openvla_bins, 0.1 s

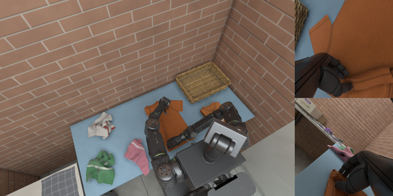R 180 378 1286, -39 65 65, -82 7 -57, 18, tips 12 24 105, 18 55 106, 3 55 106, -11 54 102, -24 56 93. L 116 105 1456, -55 41 73, -77 9 -64, 16, tips 13 -25 104, 18 -54 105, 3 -55 106, -11 -53 102, -24 -58 92. Base. Camera 1328, -7 -52 -85

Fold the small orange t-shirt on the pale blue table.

129 128 128 130 131 124 84 128 129 128 128 126 129 128 127 128 128 128 128 128 130 128 129 128 128 127 132 124 82 128 127 128 128 130 128 128 130 127 128 128 128 128 128 128 128 128 128
